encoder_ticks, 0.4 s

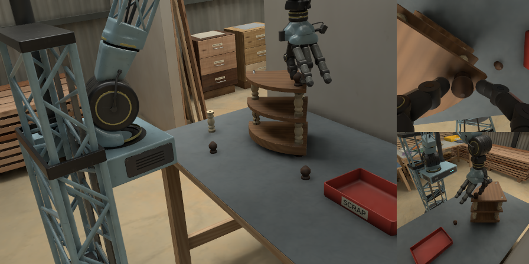R joints 16 21 9 105 -4 55 103, 672 -90 294, 0 0 -100, -31 -95 0, 37, tips 0 -31 176, 30 123 159, 0 29 178, -30 124 157. Torso joints 474. Base. Camera -301 -1013 684, 48 78 -39, 82 -56 -10
2228,2290,2154,3237,2000,2671,3221,37,0,-31,176,30,123,159,0,29,178,-30,124,157,474,0,0,2048

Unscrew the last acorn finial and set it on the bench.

2232,2288,2155,3242,2005,2665,3216,27,0,-30,176,30,125,157,0,21,178,-30,126,157,474,0,0,2048
